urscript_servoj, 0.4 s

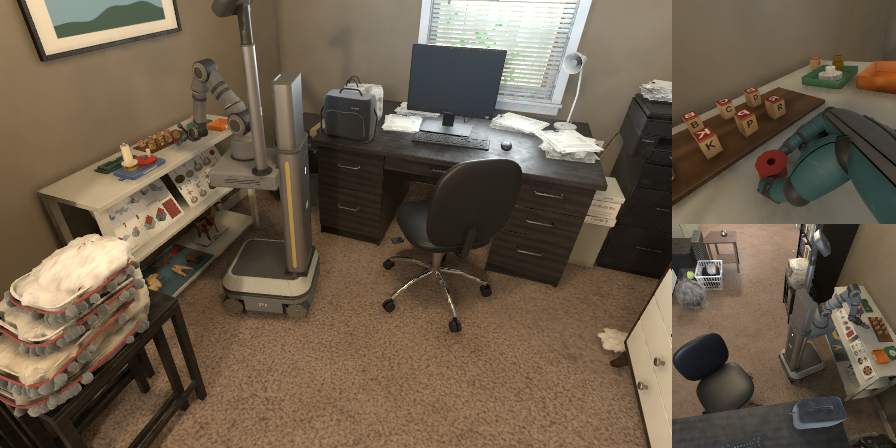R joints 19 32 -1 134 18 -47 61, 488 -179 826, 79 11 -60, 13 -99 0, 16, tips 13 19 104, 13 57 105, 5 38 52. Torso joints 497. Base. Camera -591 1682 1644, 11 -82 -56, -99 -13 0
servoj([0.3300, 0.5535, -0.0237, 2.3409, 0.3156, -0.8267, 1.0726])
rq_move(204)
set_thumb([0.013, 0.019, 0.104])
set_index([0.013, 0.057, 0.105])
set_middle([0.005, 0.038, 0.052])
set_torso([0.497])
set_base([0.000, 0.000, 0.0000])

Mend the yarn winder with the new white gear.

servoj([0.3322, 0.6119, -0.0199, 2.3211, 0.3071, -0.8635, 1.0869])
rq_move(253)
set_thumb([0.013, 0.028, 0.103])
set_index([0.014, 0.049, 0.103])
set_middle([0.005, 0.038, 0.053])
set_base([0.000, 0.000, -0.0003])
